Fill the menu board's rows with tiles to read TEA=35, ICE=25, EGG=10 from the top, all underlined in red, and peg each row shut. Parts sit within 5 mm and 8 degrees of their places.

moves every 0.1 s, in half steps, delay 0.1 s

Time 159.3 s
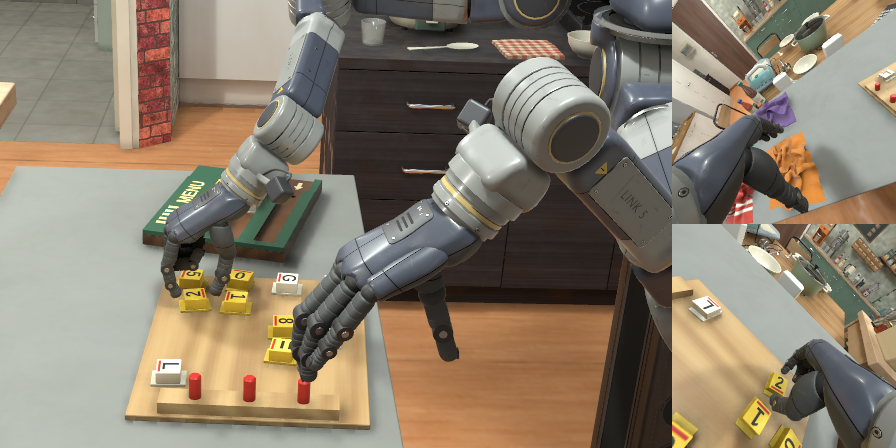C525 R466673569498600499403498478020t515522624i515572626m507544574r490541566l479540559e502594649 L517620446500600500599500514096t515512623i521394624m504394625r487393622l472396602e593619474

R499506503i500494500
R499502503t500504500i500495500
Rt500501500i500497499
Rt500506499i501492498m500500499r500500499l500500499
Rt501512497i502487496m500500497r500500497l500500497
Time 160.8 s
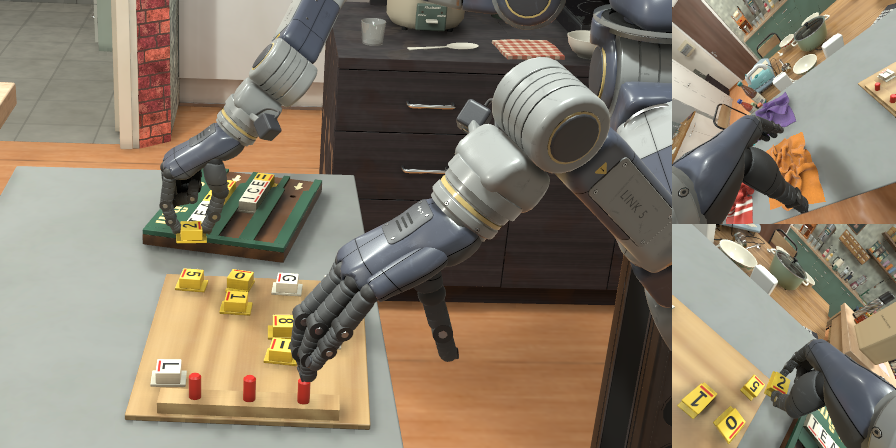C525 R462659591498600500401498486012t515527624i515565625m507544565r491541558l479541552e504583666 L516620446500600500599500514096t515512623i521394624m504394625r487393622l472396602e593619474

R501492621500514500500e543482587
R509496619500514500500m500501499r499501499e548482581
R513498618502512499500
R522498617502512499500
R528500616500514500500e568486570
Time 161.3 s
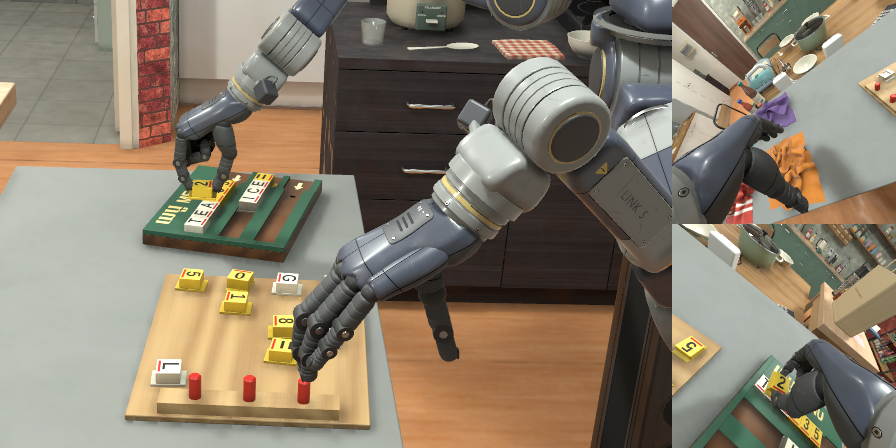C525 R463658624498600500400498498012t515527624i515565625m507545563r490542556l478541551e517578691 L517620446500600500599500514096t515512623i521394624m504394625r487393622l472396602e593620474

R534502614500514500500e573482564
R541504614500514500500e582484563
R547506612500514500500e588486557
R552510609502512499500e588488547
R556518600502512499500e590496542
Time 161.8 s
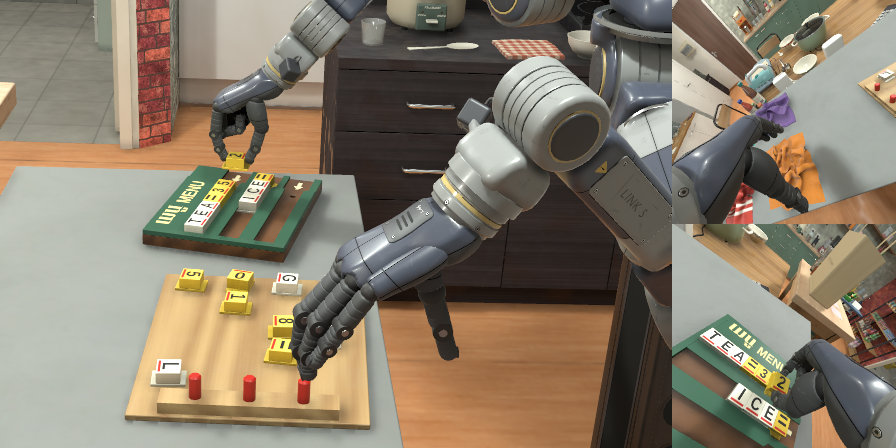C525 R474659656498600500401498512012t515527624i515565625m507545563r490542556l478541551e540574710 L517620446500600500599500514096t515512623i521394624m504394625r487393622l472396602e593619474

R554526586500510500500e579508529
R541534562500508500500
R525536538
R513530520502502499500
R504522507
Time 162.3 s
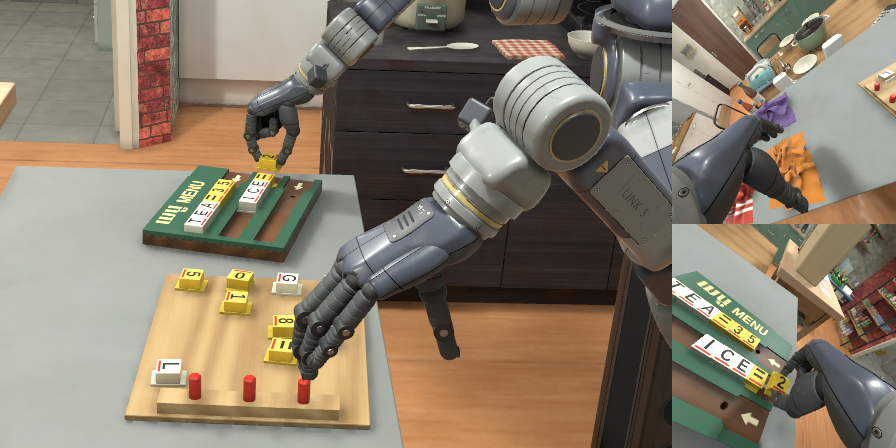C525 R484667674498600501402498519012t515527624i515565625m507545563r490542556l478541551e559577718 L517620446500600500599500514096t515512623i521394624m504394625r487393622l472396602e593619474

hold
R502502499
hold
hold
hold
hold
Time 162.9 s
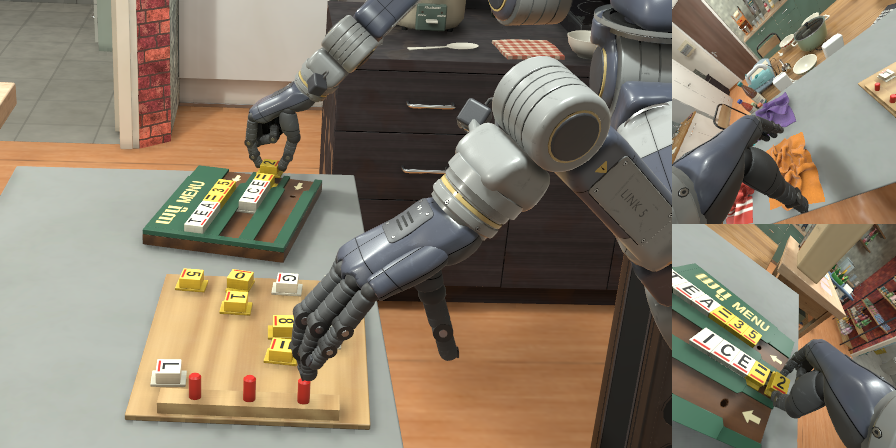C525 R484670674498600501402498519012t515527624i515565625m507545563r490542556l478541551e559580718 L517620446500600500599500514096t515512623i521394624m504394625r487393622l472396602e593619474

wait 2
R500498500498500501500
hold
R503500501
hold
R503502501500502500500
R502506499
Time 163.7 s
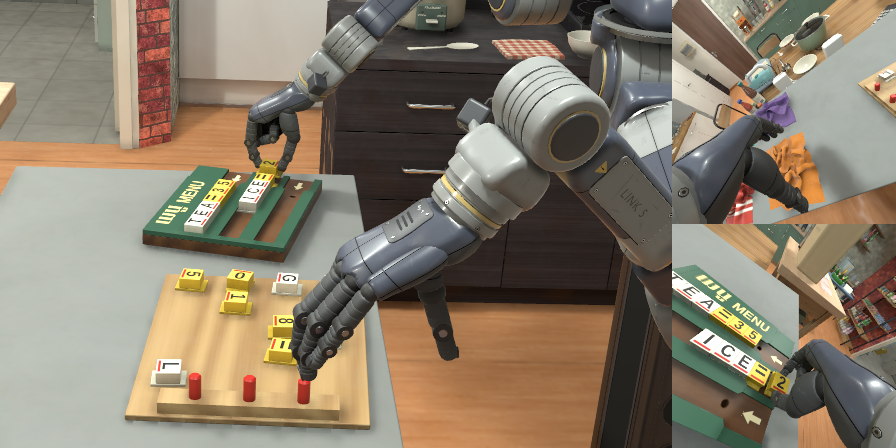C525 R484670674498600501402498519012t515527624i515565625m507545563r490542556l478541551e559580719 L517620446500600500599500514096t515512623i521394624m504394625r487393622l472396602e593619474

R499508498
R500508500
R502506499
R505504497
R503506491
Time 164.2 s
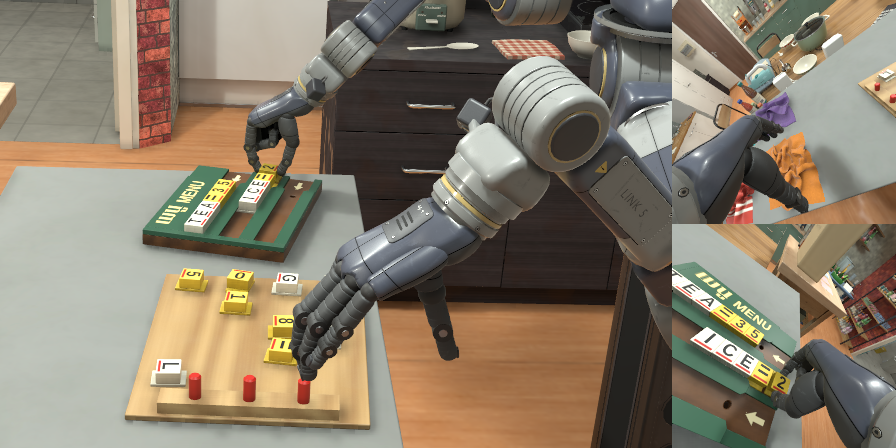C525 R484672673498600501402498520012t515527624i515565625m507545563r490542556l478541551e559583719 L517620446500600500599500514096t515512623i521394624m504394625r487393622l472396602e593619474

R500504486
R498500479499500498500e476502492
R496500476e474502493
R495500474e477510494
R496500479e478510493
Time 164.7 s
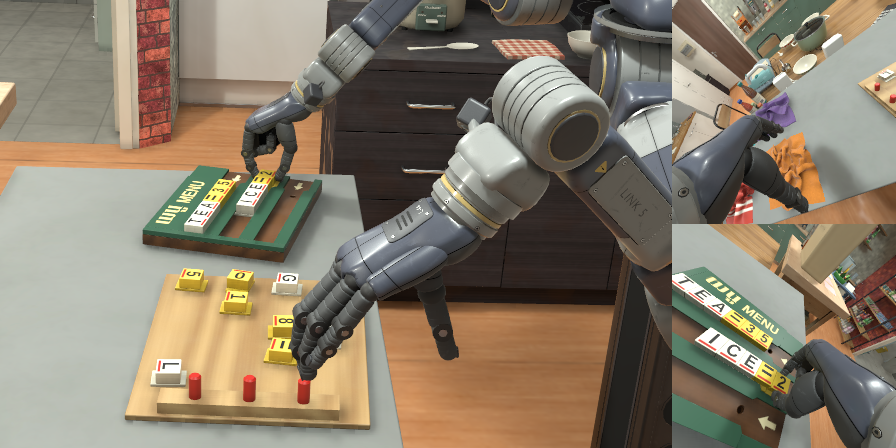C525 R483672668499600500402499520012t515527624i515565625m507545563r490542556l478541551e555584718 L516620446500600500599500514096t515512623i521394624m504394625r487393622l472396602e593619474

R497500485t501507498i501493498
R499498491t500501500i500500501
Rt500499500i500502500
R502500499t500497500i500503500
Rt500496500i500503499
